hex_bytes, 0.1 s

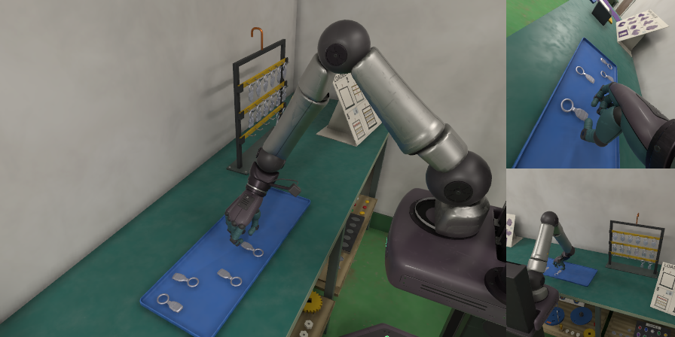R -30 688 718, -5 100 4, -64 0 -77, 15, tips 17 26 107, 18 68 107, 6 43 74, -10 40 66, -22 40 59. Base. Camera 1496, -1 54 84, 100 1 0

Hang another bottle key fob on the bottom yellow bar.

80A80C8558008027E3D7A800800800800800800800800800800800800800800800800800800
